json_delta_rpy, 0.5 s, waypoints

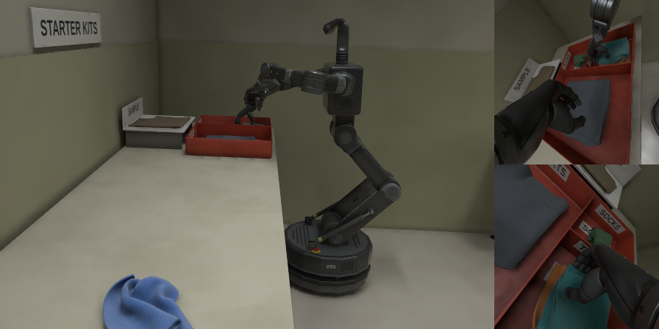R 507 -110 50, -12 -1 -99, 99 7 -12, 45, tips 15 14 124, 21 75 126, 4 73 125, -13 76 122, -28 78 109. L 437 183 223, 0 0 -100, -67 74 0, 22, tips 15 -28 124, 21 -66 125, 4 -65 125, -12 -66 122, -27 -68 109. Base. Camera 353 2419 602, 5 -96 -29, -100 -6 4

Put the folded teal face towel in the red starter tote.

{"right": {"position": {"x": -0.3, "y": 0.1, "z": 4.6}, "rotation": {"roll": -0.1, "pitch": 1.7, "yaw": 0.4}, "grip": 0.45, "thumb": {"thumb_x": 0.1, "thumb_y": 4.3, "thumb_z": 0.1}, "index": {"index_x": 0.0, "index_y": -0.1, "index_z": -0.4}, "middle": {"middle_x": 1.0, "middle_y": 4.0, "middle_z": -0.1}, "ring": {"ring_x": 0.0, "ring_y": 0.1, "ring_z": 0.1}, "little": {"little_x": -0.1, "little_y": 0.2, "little_z": 0.0}}, "left": {"position": {"x": 0.1, "y": -0.1, "z": -0.1}, "thumb": {"thumb_x": -0.1, "thumb_y": 0.4, "thumb_z": -0.1}, "index": {"index_x": 0.1, "index_y": -0.4, "index_z": 0.4}, "middle": {"middle_x": 0.0, "middle_y": -0.6, "middle_z": 0.2}, "ring": {"ring_x": -0.1, "ring_y": -0.3, "ring_z": 0.1}, "little": {"little_x": -0.1, "little_y": 0.0, "little_z": 0.0}}, "base": {"forward": 0.1, "left": 0.0, "turn_left": 0.0}}
